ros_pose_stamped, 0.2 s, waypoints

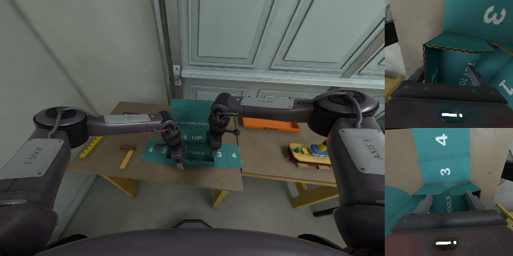R 500 -109 87, 1 1 -100, -100 8 -1, 84. L 468 58 20, -6 -18 -98, 100 1 -6, 96. Base. Head 0 49. Camera 128 1 666, 66 0 -75, 0 -100 0
right_pose: {position: {x: 0.4999, y: -0.1095, z: 0.0873}, orientation: {x: -0.677, y: 0.736, z: 0.000, w: 0.005}}
right_gripper: {position: 0.0836}
left_pose: {position: {x: 0.4676, y: 0.0582, z: 0.0199}, orientation: {x: 0.698, y: 0.709, z: -0.086, w: 0.042}}
left_gripper: {position: 0.0965}
base: {forward: 0.0000, left: 0.0000, turn_left: 0.000}
head: {pan: -0.001, tilt: 0.851}

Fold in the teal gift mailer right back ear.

right_pose: {position: {x: 0.5003, y: -0.1126, z: 0.0715}, orientation: {x: -0.677, y: 0.736, z: 0.002, w: 0.000}}
right_gripper: {position: 0.0780}
left_pose: {position: {x: 0.4656, y: 0.0594, z: 0.0339}, orientation: {x: 0.703, y: 0.704, z: -0.096, w: 0.025}}
left_gripper: {position: 0.0995}
base: {forward: 0.0001, left: 0.0000, turn_left: 0.001}
head: {pan: 0.000, tilt: 0.849}
